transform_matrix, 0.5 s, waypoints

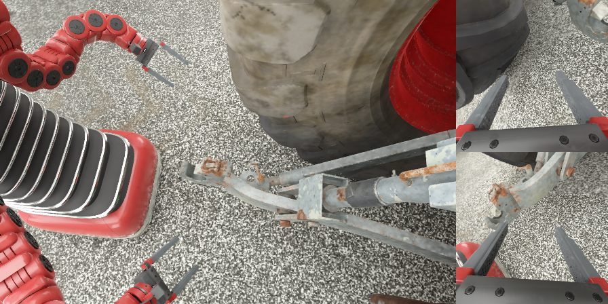R 530 -274 529, 39 65 -65, 62 -71 -34, 80. L 414 313 512, 78 -23 -58, -54 -72 -44, 80. Camera 686 -284 1324, -8 36 -93, 99 10 -5
right matrix: 0.682 0.618 0.391 0.530 0.267 -0.708 0.654 -0.274 0.681 -0.342 -0.648 0.529; gripper: 0.080
left matrix: 0.319 -0.536 0.781 0.414 -0.651 -0.723 -0.230 0.313 0.688 -0.436 -0.580 0.512; gripper: 0.080

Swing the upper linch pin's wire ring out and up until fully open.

right matrix: 0.681 0.618 0.392 0.530 0.267 -0.708 0.653 -0.274 0.682 -0.341 -0.648 0.430
left matrix: 0.317 -0.537 0.781 0.413 -0.651 -0.722 -0.232 0.312 0.689 -0.435 -0.579 0.414
